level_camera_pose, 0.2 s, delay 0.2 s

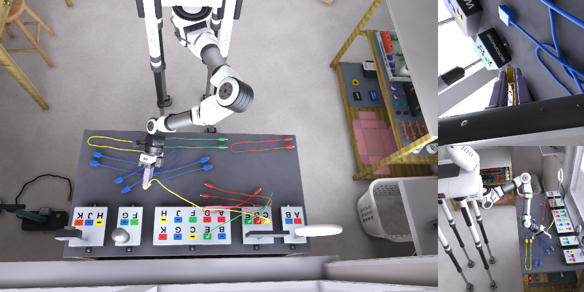R -165 1138 318, -18 56 -81, 29 81 51, 11. Base. Camera 1980, 9 92 39, 99 -10 0
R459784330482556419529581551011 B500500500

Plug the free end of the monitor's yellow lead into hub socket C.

R458784329483556419537580548000
